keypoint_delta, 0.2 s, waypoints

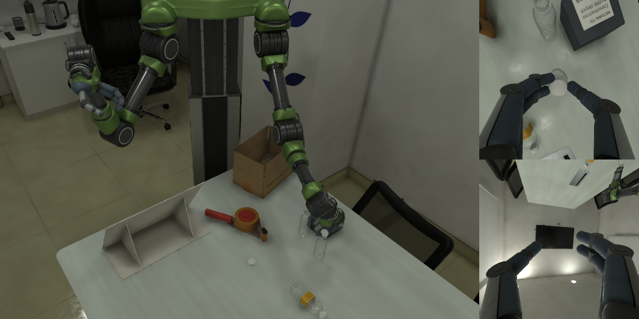R -373 653 1055, 72 38 -57, 57 14 81, 54, tips 0 -36 146, 12 35 147, -12 35 146. L 364 1217 1088, -3 96 29, 99 0 11, 21, tips 0 20 145, 12 -15 145, -12 -21 146. Base. Camera 2131, 1 62 78, 100 -2 0

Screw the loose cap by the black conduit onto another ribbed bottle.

R500500499498500497503501505t500500500i500500500m500500500 L499501504486500498515500501t500491498i500505498m500509497 B500500500
